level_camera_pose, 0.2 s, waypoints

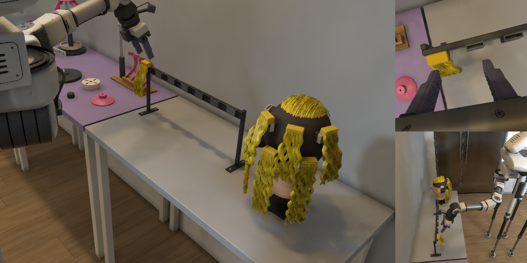R -160 454 1316, 33 91 27, 66 -1 -75, 59. Base. Camera 739, 3 50 86, 100 -6 0
R460613579533591527566499425059 B500500500

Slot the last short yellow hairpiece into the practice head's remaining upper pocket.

R456616586531591528567500426059
